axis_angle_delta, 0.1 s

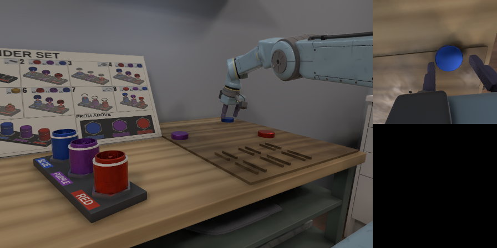R 813 -207 35, 28 3 -96, 10 -100 0, 61. Base. Camera 73 430 206, 83 -51 -21, -52 -85 2

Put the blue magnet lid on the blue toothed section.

position: 0.2 -0.1 -0.9
base: 0.0 0.0 0.0
